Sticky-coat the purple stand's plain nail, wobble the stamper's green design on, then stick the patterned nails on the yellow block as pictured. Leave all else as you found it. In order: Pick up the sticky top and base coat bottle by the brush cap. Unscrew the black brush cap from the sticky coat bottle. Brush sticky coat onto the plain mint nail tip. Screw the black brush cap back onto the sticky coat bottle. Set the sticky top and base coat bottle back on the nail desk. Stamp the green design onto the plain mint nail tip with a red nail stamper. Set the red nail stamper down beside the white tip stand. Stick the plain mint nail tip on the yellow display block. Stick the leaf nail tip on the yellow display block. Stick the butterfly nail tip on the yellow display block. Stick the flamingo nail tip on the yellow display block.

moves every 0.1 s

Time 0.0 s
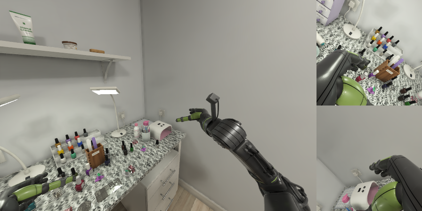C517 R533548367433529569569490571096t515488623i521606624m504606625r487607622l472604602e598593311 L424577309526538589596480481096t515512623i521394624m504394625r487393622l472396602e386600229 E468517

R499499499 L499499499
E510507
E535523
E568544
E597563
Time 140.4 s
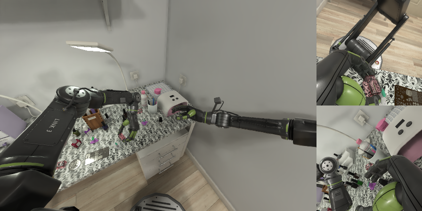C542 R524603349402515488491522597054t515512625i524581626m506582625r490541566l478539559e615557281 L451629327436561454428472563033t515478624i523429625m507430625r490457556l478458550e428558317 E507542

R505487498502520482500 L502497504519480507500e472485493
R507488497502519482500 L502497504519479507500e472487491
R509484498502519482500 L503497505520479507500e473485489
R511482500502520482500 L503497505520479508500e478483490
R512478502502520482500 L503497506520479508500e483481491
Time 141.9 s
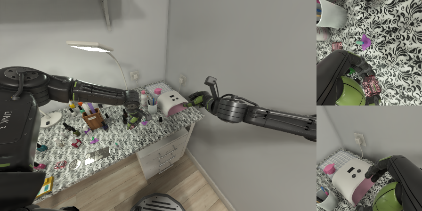C542 R538584352439564546560500580054t515512625i524581626m506582625r490541566l478539559e620552274 L461626344450583475464454419033t515478624i523429625m507430625r490457556l478458550e412539310 E507542

L512496517520478508500
L513496518520478508500
L514496519520479508500
L515495522520479508500
L516497524520480507500
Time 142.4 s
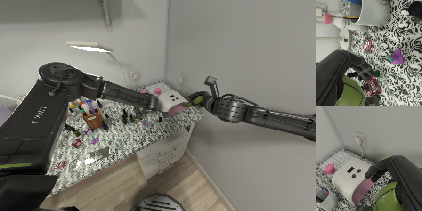C542 R538584352439564546560500580054t515512625i524581626m506582625r490541566l478539559e620552274 L468624356445582486506487401033t515478624i523429625m507430625r490457556l478458550e432539317 E507542

L516505523515485506500
L514513519509490504500e530528506
L507510511505495502500e514522503
hold
hold
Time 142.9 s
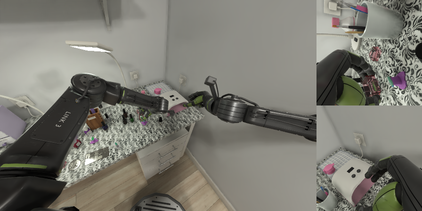C542 R538584352439564546560500580054t515512625i524581626m506582625r490541566l478539559e620552274 L473628363442581490519501402033t515478624i523429625m507430625r490457556l478458550e444548319 E507542

hold
hold
hold
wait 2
R498499499 L499499500
hold
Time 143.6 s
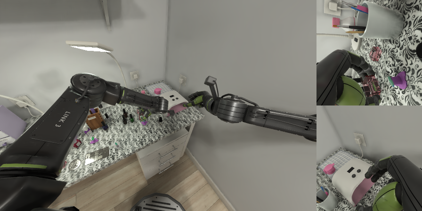C542 R538584352439564546560500580054t515512625i524581626m506582625r490541566l478539559e620552274 L473628364442581490518501402033t515478624i523429625m507430625r490457556l478458550e444548319 E507542

hold
L499500499
hold
L500499499
L505502500498502499500e501509501
L510506501497503498500e502514501
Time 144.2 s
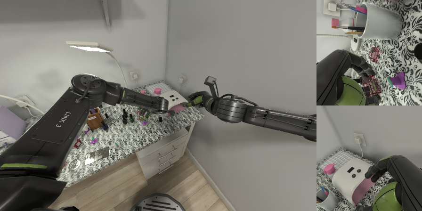C542 R538584352439564546560500580054t515512625i524581626m506582625r490541566l478539559e620552274 L474629364442581489517499401033t515478624i523429625m507430625r490457556l478458550e444550320 E507542

L507508501498503499500e502516501
L503508500e500514501
L500506499e499513500
L499506499e500511500
L499504499e501506500
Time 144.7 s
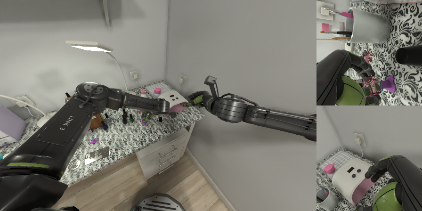C542 R538584352439564546560500580054t515512625i524581626m506582625r490541566l478539559e620552274 L477633364442581489514497401033t515478624i523429625m507430625r490457556l478458550e444556320 E507542

L499503499500500498500e498504500
L497501499501500493500
L496500498502500488500
L495499498502500485500t503483496i500508498m499510497
L495499498502500485500
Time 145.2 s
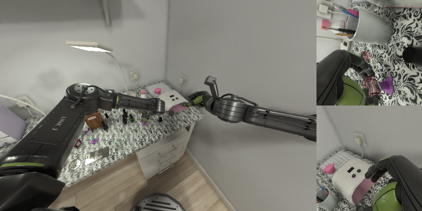C542 R538584352439564546560500580054t515512625i524581626m506582625r490541566l478539559e620552274 L476634364453588491514498401033t514478624i523430625m507430625r490457556l478458550e435556319 E507542

L495499498502500485500
L495500498503500484500
L495500498503500484500
L496500498502500485500e472501491
L496500498502500485500e475500491
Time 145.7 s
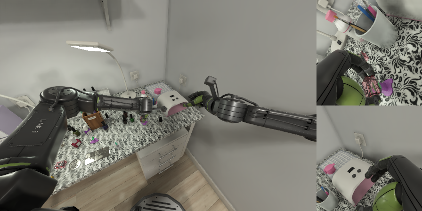C542 R538584352439564546560500580054t515512625i524581626m506582625r490541566l478539559e620552274 L475634364480598495513498401033t514478624i524430625m506430625r490457556l478458550e420557315 E507542

L496500498502500486500
L499500499500500497500
L503500499498500509500
L505500500498500514500
L505500500498500515500
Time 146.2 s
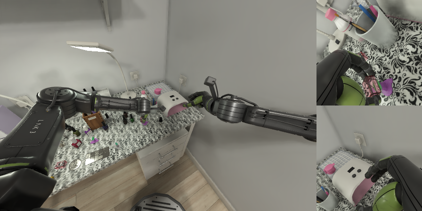C542 R538584352439564546560500580054t515512625i524581626m506582625r490541566l478539559e620552274 L475634363484599495513498401033t515479624i524430625m506430625r490457556l478458550e421557315 E507542

L504500500498500516500
R499499499 L504501500497500515500
L504502500497500515500
L503502500497500515500
L503502500498500515500
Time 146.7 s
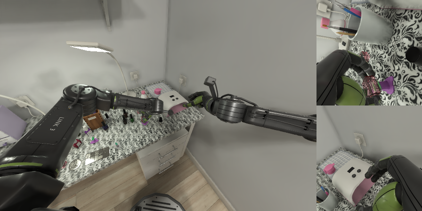C542 R538584352439564546560500580054t515512625i524581626m506582625r490541566l478539559e620552274 L476634364454588490514497401033t514479624i524430625m506430625r490457556l478458550e436557319 E507542

L503502499498500515500e531502502
L503503499497500515500
L502503500497500515500t504482496m499509497
L502504500497500515500
L502504499497501515500
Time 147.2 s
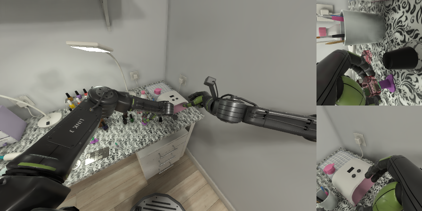C542 R538584352439564546560500580054t515512625i524581626m506582625r490541566l478539559e619552275 L477634365431571487515496401033t515479624i524430625m505431625r490457556l478458550e453560319 E507542

L501504499498501515500
L501505500498500515500
L500505500497500515500e526523492
L499505499497500513500e520525492
L497503499500500502500e499513498
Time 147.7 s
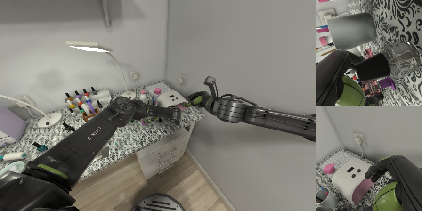C542 R538584352439564546560500580054t515512625i524581626m506582625r490541566l478539559e619552275 L478634365415551484516496401033t515479624i524430625m505431625r490457556l478458550e466569316 E507542

L495500498502500491500e479499505
L494498498502500485500
L493499499503500484500
L494499499503500484500t502482496m501508498
L494498498503500484500
